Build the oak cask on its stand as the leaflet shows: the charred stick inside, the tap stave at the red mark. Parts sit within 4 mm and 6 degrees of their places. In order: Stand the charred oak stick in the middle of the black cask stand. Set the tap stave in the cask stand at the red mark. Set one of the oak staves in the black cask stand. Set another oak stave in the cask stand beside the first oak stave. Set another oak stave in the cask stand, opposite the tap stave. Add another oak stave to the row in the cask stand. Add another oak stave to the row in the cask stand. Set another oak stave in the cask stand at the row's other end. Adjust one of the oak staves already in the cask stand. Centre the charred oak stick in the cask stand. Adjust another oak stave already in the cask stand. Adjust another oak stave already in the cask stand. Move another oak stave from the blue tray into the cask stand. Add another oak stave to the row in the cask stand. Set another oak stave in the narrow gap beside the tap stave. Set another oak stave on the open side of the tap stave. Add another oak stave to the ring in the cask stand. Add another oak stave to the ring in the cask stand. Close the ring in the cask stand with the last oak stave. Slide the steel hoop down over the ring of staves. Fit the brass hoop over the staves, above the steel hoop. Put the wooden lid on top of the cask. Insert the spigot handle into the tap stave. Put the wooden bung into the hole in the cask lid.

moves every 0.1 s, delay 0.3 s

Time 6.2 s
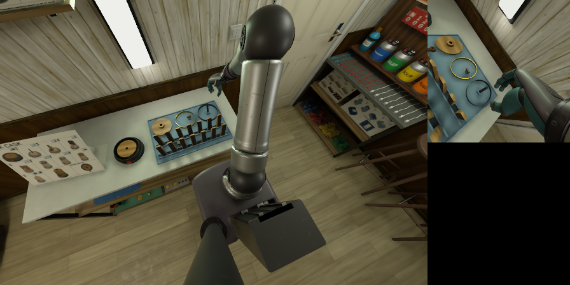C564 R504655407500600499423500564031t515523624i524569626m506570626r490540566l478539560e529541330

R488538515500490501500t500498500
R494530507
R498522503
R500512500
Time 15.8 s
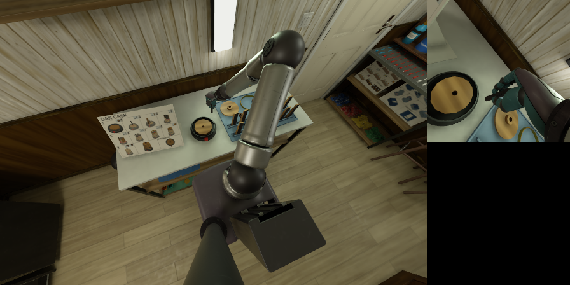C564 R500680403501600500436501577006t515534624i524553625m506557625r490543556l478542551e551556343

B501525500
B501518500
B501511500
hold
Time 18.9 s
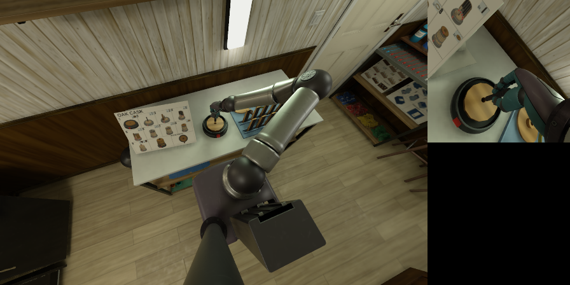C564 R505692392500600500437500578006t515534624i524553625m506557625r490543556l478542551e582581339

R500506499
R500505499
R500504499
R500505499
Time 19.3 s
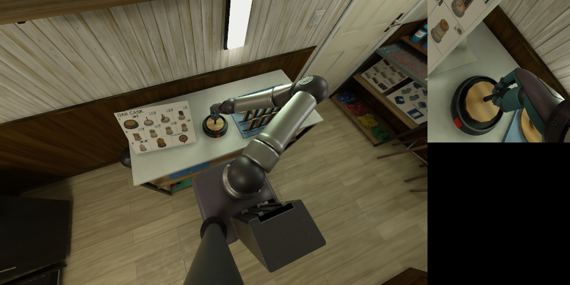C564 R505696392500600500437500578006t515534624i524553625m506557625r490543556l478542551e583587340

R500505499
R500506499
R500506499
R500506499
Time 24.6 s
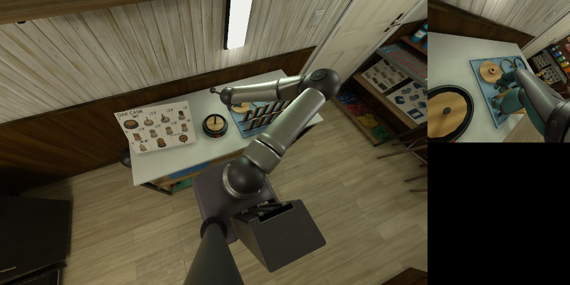C564 R532676398500600500557500582023t515528624i524566625m506566625r490540566l479539559e583577335

R529498504500541499500e493512511
R529498504499540499500
R529498505499540499500
R529498505500540500500
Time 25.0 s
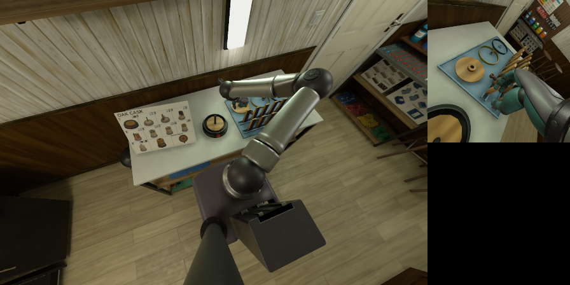C564 R542676400499600500588500547023t515528624i524566625m506566625r490540566l479539559e581579339

R529498504500540500500
R529498504500540500500
R529498504500540500500e499518507
R529498504500540500500e498517507
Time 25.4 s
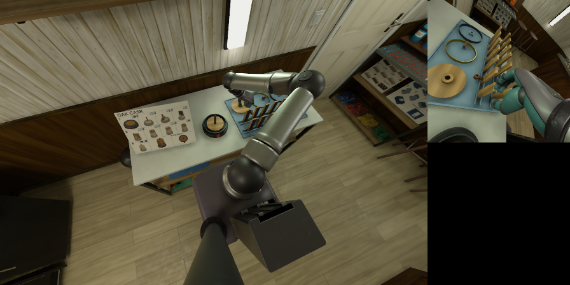C564 R552675401500600500600500501023t515528624i524566625m506566625r490540566l479539559e579583342

R529498504500540500500e493511509
R529498504500540500500e492510509
R528498504500539499500e490508509
R528498504500538500500e491510509
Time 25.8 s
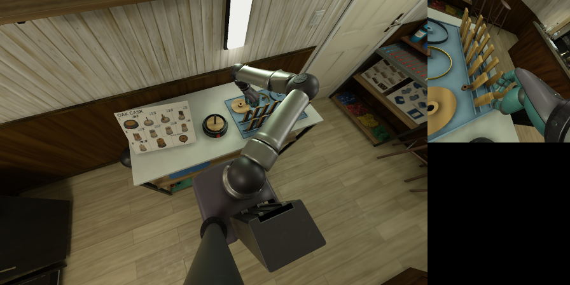C564 R562675403500600500589500455023t515528624i524566625m506566625r490540566l479539559e578589344

R525501504500535500500
R521508503500529500500
R515514501500520500500
R508517500500511500500
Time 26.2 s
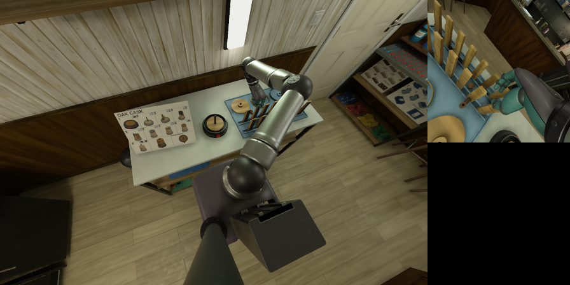C564 R572675405500600500560500420023t515528624i524566625m506566625r490540566l479539559e576591347

R503514499
hold
hold
R499500499
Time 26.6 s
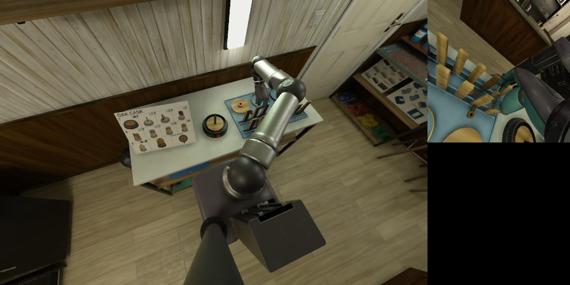C564 R578679406500600500535500406023t515528624i524566625m506566625r490540566l479539559e574598349

hold
hold
hold
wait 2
R499499499
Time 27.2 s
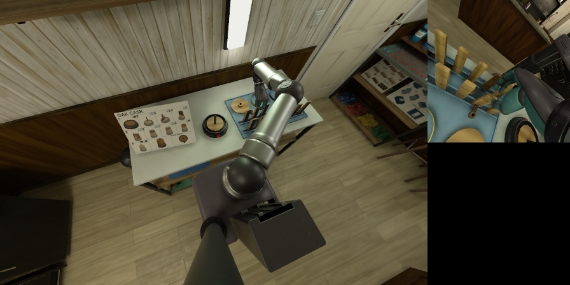C564 R578681406500600500535500406023t515528624i524566625m506566625r490540566l479539559e574599349

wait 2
R499504500500501500500
R499510501
R499517501501501499500
R499520501501501499500t500505500i500496500m501495500
R499518499
R499514499i500496500m500495500
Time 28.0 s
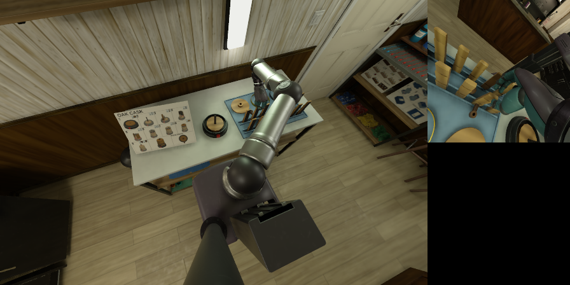C564 R578683407500600500534500406023t515528624i524566625m506566625r490540566l479539559e573601350

R499508499t500504500i500496500m500495500
Rt500504500i500496500m500495500
Rt500504500i500496500m500495500
Rt500499500i500495500m500499500
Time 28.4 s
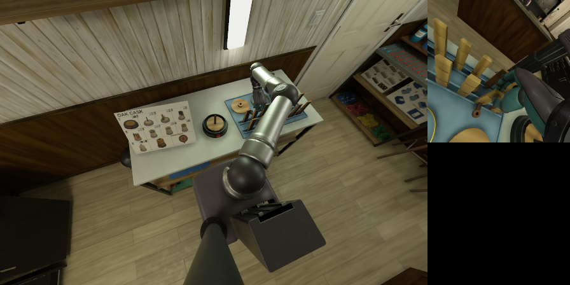C564 R578689407500600500533500406014t515532624i524562625m506561625r490540566l479539559e572605351

Ri500495500
Rt500504499i499499500m500498499
Rt501510497i499499499m500495498r500501498l500500499
Rt501513497r500500497l500500497
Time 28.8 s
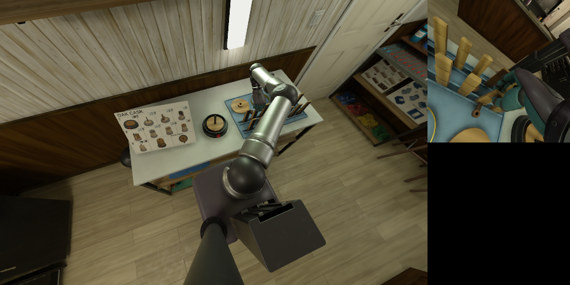C564 R578690407500600500533500406009t515533625i524558626m506558626r490540566l479539559e572605351

Rt501510497i499497498l501500497
Rm499495498r500500497
Rr500500497l501501498
Rl500500498
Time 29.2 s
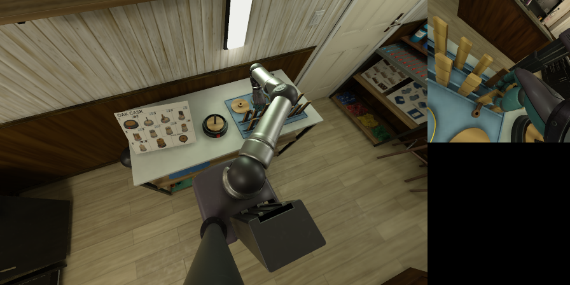C564 R578690407500600500533500406007t515536624i524558625m507557626r490540564l479539557e572605351

Rr500500497l500500498
Rt500508498l500500498
R500494498
R500486498r500501498l500501498
R500475497500497500500
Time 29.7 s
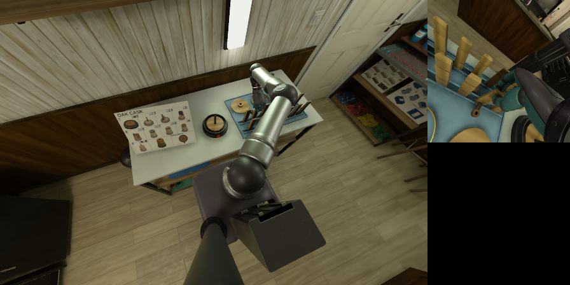C564 R578690407500600500533500406007t515536624i523558625m506557626r490540560l479540555e572605351

R501465496500493500500
R502455492500485500500r500501499l500501499
R504446488501476501500
R505439484501469501500
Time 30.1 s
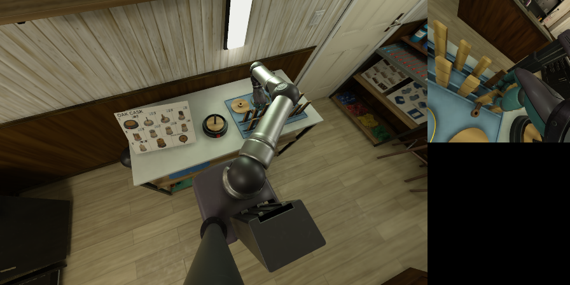C564 R578686407500600500534500406007t515535624i523558625m506557626r490540558l478541552e573603350

R506436482501466501500r500501499
R505435482500465501500
R504435484500464501500
R498438493500464501500r499501499
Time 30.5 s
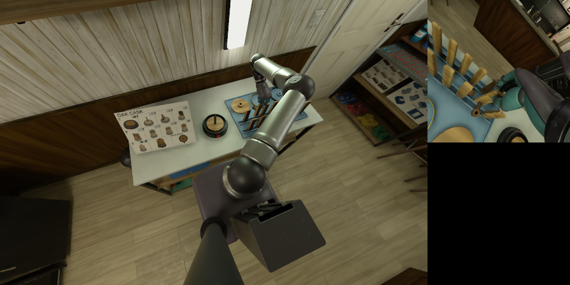C564 R579670404499600501555501416007t515535624i523558625m506557625r490541557l478541552e578587344

R489443507500464501500
R478452523500466500500
R470461536500468500500
R464469542500469500500
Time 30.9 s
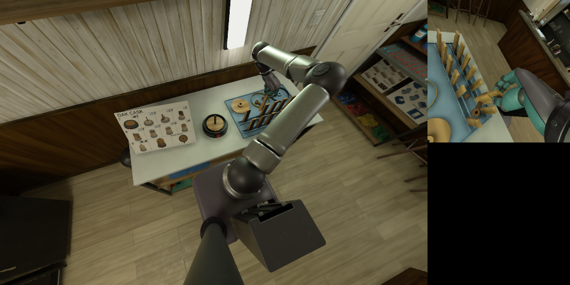C564 R580648400497600501584503446007t515535624i523558625m506557625r490542556l478542551e581568331

R462473544501468500500e482501516
R462478536501467500500
R465484525501465500500
R470492509501463500500
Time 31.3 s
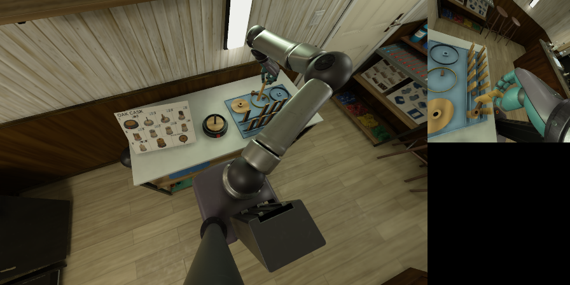C564 R572634410497600500598503482007t515535624i523558625m506557625r490543556l478542551e576562331

R475499495501462500500
R479504483501461500500
R482507476501462500500
R483510472500462501500e528495464
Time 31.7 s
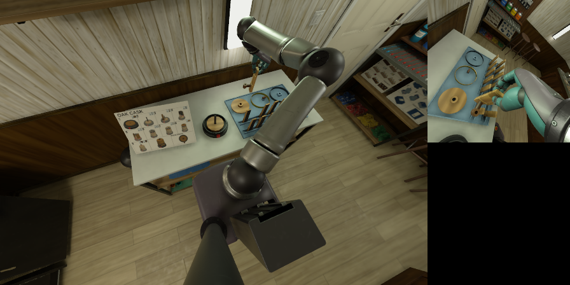C564 R560628420497600499597503523007t515535624i523558625m506557625r490543556l478542551e573561332

R483511471500462501500t499508497i500497499e529499464
R483512470500461501500e529503465
R483511470500461500500e528505466
R483511470500462500500e528509467
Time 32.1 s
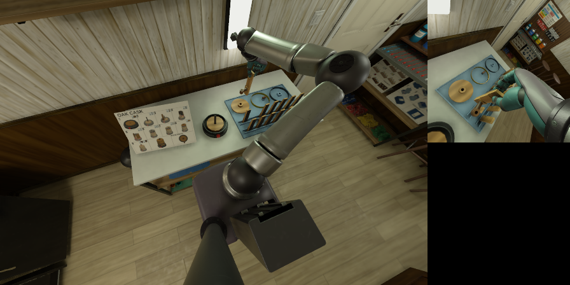C564 R553630414498600498578503563007t515535624i523558625m506557625r490543556l478542551e580557322

R483511471500462501500
R484510471500463501500
R485510472500464501500
R486509474501467501500
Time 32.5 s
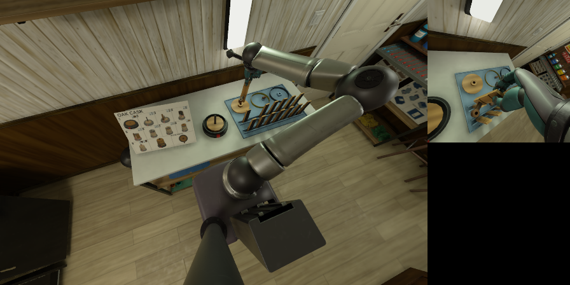C564 R548635404499600497542503591007t515535624i524558625m506557625r489543556l478542551e590558311

R487508478501471501500
R490506482500477500500
R493504487500483500500
R495503492500490500500
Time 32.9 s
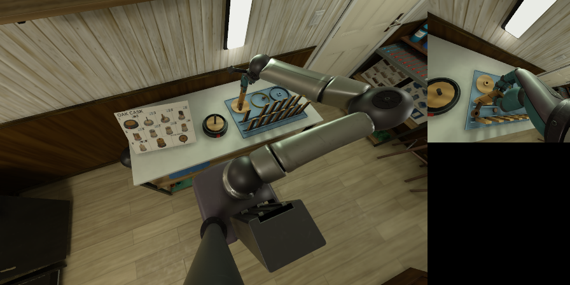C564 R542638395500600497501503600007t515535624i524558625m506557625r490543556l478542551e598564302

R497501495500495501500
hold
hold
hold
